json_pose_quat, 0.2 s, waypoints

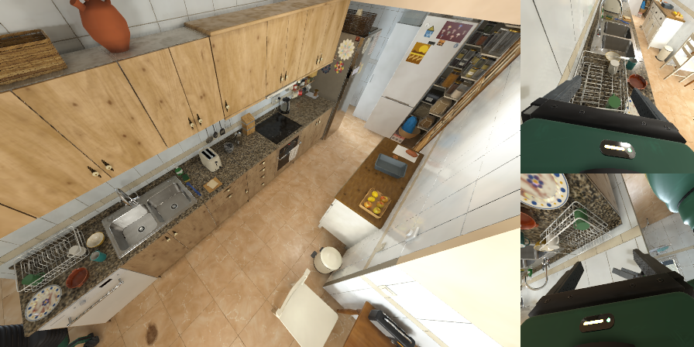R 327 -4 381, 31 78 -55, -92 39 4, 110. L 411 267 387, 83 -3 -56, -3 -100 0, 110. Base. Camera 1751 -1180 1690, 41 45 -80, 73 -68 0
{"right": {"position": [0.327, -0.004, 0.381], "rotation": [0.386, -0.477, 0.739, 0.277], "gripper": 0.110}, "left": {"position": [0.411, 0.267, 0.387], "rotation": [0.008, 0.882, -0.014, 0.471], "gripper": 0.110}, "base": [0.000, 0.000, 0.000]}

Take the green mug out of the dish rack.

{"left": {"gripper": 0.090}}
